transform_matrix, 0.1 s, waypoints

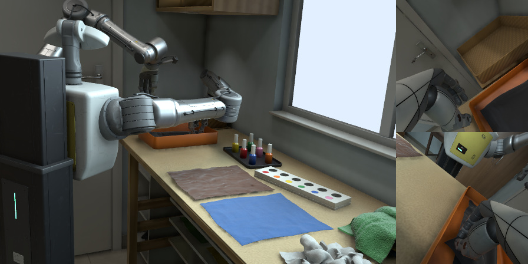R 655 -134 38, -1 1 -100, -83 56 1, 0, tips 18 43 132, 18 59 133, 7 48 68, -11 46 60. L 549 42 196, -4 -6 -100, -58 -81 7, 26, tips 15 -30 134, 25 -71 135, 7 -72 135, -11 -72 132. Base. Camera -921 -1003 517, 85 47 -25, 49 -87 5
right matrix: -0.561 -0.828 -0.007 0.655 -0.828 0.561 0.005 -0.134 -0.001 0.009 -1.000 0.038; gripper: 0.000; thumb: 0.018 0.043 0.132; index: 0.018 0.059 0.133; middle: 0.007 0.048 0.068; ring: -0.011 0.046 0.060
left matrix: 0.810 -0.584 -0.042 0.549 -0.586 -0.808 -0.058 0.042 0.000 0.072 -0.997 0.196; gripper: 0.026; thumb: 0.015 -0.030 0.134; index: 0.025 -0.071 0.135; middle: 0.007 -0.072 0.135; ring: -0.011 -0.072 0.132
base: 0.000 0.000 0.000

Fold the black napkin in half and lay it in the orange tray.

right matrix: -0.569 -0.822 -0.005 0.665 -0.822 0.569 0.006 -0.125 -0.002 0.008 -1.000 0.065; thumb: 0.018 0.049 0.130; index: 0.019 0.053 0.131; ring: -0.011 0.045 0.061
left matrix: 0.810 -0.585 -0.042 0.549 -0.586 -0.808 -0.059 0.042 0.000 0.072 -0.997 0.197; gripper: 0.025; thumb: 0.015 -0.029 0.134; index: 0.025 -0.070 0.135; middle: 0.007 -0.072 0.134
